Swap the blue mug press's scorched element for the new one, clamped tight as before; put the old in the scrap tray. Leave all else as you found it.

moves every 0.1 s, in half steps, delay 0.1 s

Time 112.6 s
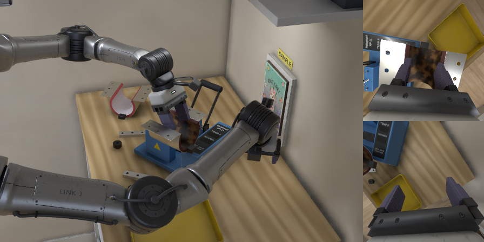C534 R549698501509588547598500481094e485671426 L501702537534590472437500422053e424670602

L497532391
L498534390
L497534391
L497532391
L498532397
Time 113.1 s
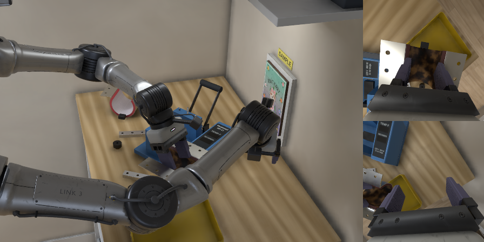C534 R549698501509588547598500481094e485671426 L501711509534590472437500422053e437677585

L497532407
L498532442
L499528477
L500518496
hold
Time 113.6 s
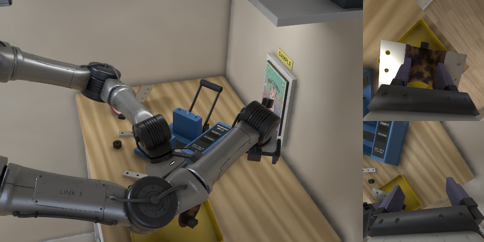C534 R550698501509588547598500481094e485671426 L501720486534590472437500422053e444684569

hold
hold
hold
L499518503
L501540502
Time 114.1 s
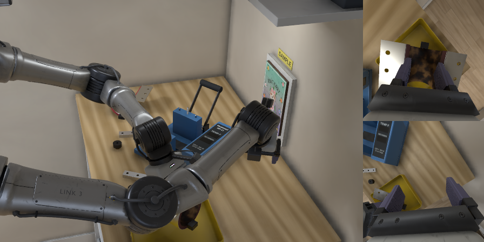C534 R549698501509588547598500481094e485671426 L501722486534590472437500422053e444684569

L498550501
L498548501
L501538502
L500526500501500502490
L500510500500500500490
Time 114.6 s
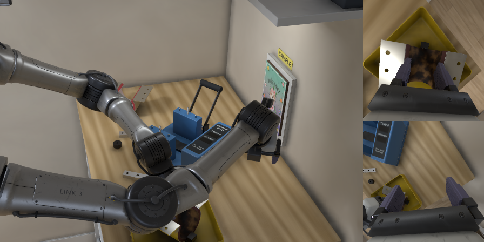C534 R549698501509588547598500481094e485671426 L501734486534590472437500422053e441690568

L500502500498500501490
hold
L500500500500500500490
L500500500502500499485
hold
